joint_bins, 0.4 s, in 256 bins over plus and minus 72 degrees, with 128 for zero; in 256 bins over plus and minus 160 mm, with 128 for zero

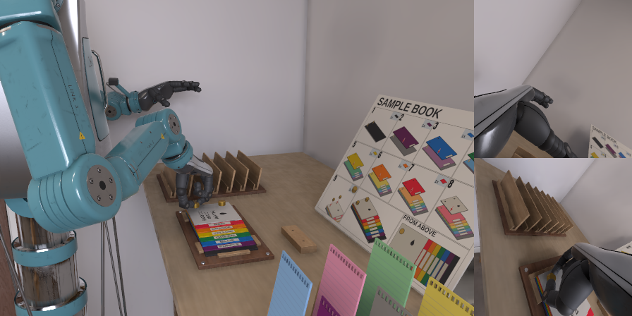R joints 12 24 -56 119 2 -71 31, 319 -31 28, 0 0 -100, 85 53 0, 4, tips 17 33 106, 18 60 108, 6 45 63. L joints -43 43 12 121 18 26 93, 346 293 241, 54 -84 -6, -80 -49 -34, 96, tips 15 12 123, 21 -106 124, 4 -106 125. Torso joints 417. Base. Camera 152 -943 384, 27 93 -25, 96 -28 -1

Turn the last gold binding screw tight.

170 142 105 108 219 153 34 26 128 125 128 128 131 128 128 128 128 128 128 128 128 128 128 128 255 128 128 128 128 128 128 128 128 128 128 128 128 128
